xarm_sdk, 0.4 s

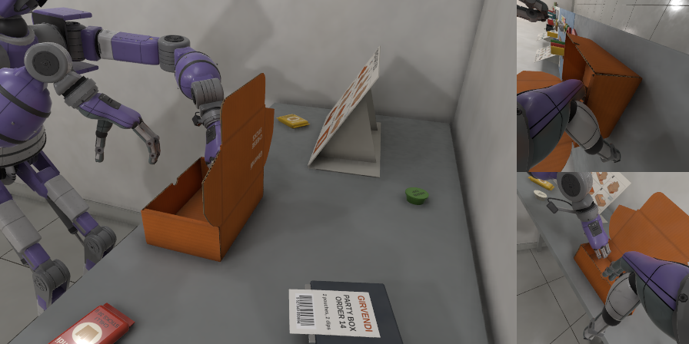R 550 -118 990, -1 -1 -100, 83 56 -2, 94, tips 15 -8 124, 21 101 126, 4 102 125, -13 100 122. L 712 62 889, 62 17 -77, -11 99 13, 82, tips 15 1 125, 21 -96 126, 4 -95 125, -12 -96 122. Base. Camera 1111 -642 1336, -39 79 -47, 90 44 0
right.set_servo_cartesian([550.2, -118.4, 990.2, -179.0, 0.3, 124.0])
right.set_gripper_position(833)
right.move_thumb(14.8, -7.9, 124.0)
right.move_index(21.0, 100.8, 125.6)
right.move_middle(3.9, 101.8, 125.3)
right.move_ring(-12.5, 100.2, 121.7)
left.set_servo_cartesian([712.1, 61.7, 888.9, 170.0, 39.0, 179.8])
left.set_gripper_position(724)
left.move_thumb(14.9, 1.2, 124.7)
left.move_index(20.7, -95.9, 125.8)
left.move_middle(3.7, -95.2, 125.4)
left.move_ring(-12.3, -95.5, 121.6)
base.move(0.0, 0.0, 0.0)

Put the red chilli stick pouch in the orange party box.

right.set_servo_cartesian([539.1, -118.1, 993.8, -178.5, 0.0, 124.0])
right.set_gripper_position(850)
right.move_thumb(14.8, -12.6, 123.0)
right.move_index(21.5, 105.5, 124.2)
right.move_middle(3.9, 106.3, 125.2)
right.move_ring(-12.5, 107.2, 121.7)
left.set_servo_cartesian([695.9, 57.1, 940.1, 177.9, 32.0, 186.3])
left.set_gripper_position(850)
left.move_thumb(15.0, 12.1, 123.5)
left.move_index(20.7, -105.9, 123.8)
left.move_middle(3.7, -106.4, 125.3)
left.move_ring(-12.3, -107.0, 121.6)
base.move(0.3, -0.1, 0.0)
